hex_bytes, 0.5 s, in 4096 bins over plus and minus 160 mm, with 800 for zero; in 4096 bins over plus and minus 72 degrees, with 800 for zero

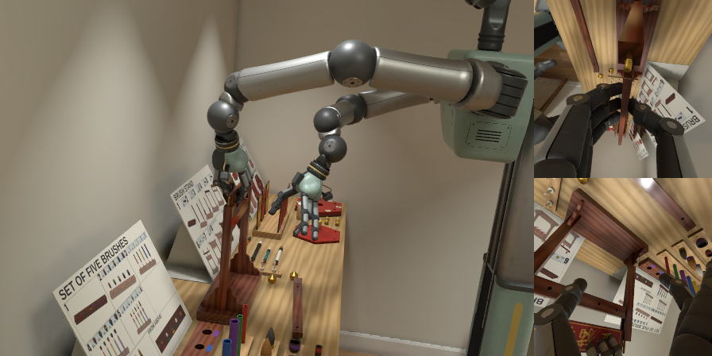R 93 485 1423, -47 87 -14, 55 16 -82, 100, tips 0 -60 145, 23 103 129, 0 58 147, -23 103 129. L -48 408 1386, 17 91 38, -98 10 19, 2, tips 0 12 144, 23 -7 146, 0 -7 146, -23 -8 146. Base. Camera 743, 2 25 97, 100 -9 0

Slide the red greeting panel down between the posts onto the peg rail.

80080080080080080034B80080080080080080080080080080080080084280C891800800800FFF800800800800800800800800800800800800800800800
